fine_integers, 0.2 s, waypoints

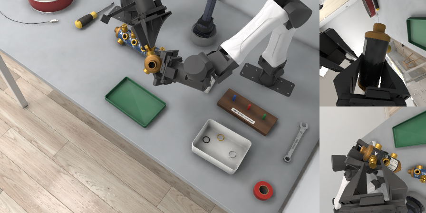R 346 -48 1042, 38 67 -64, -15 -63 -76, 42. L 340 -25 980, 0 -99 -15, 66 11 -75, 52. Camera 940 320 1836, -46 -25 -85, -50 86 2
34590,-4845,104246,-22572,3771,-3635,4165,33956,-2467,98015,7293,19570,-16806,5242

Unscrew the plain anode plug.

34556,-4802,104282,-22578,3652,-3644,4165,33958,-2465,98015,7292,19570,-16806,4239
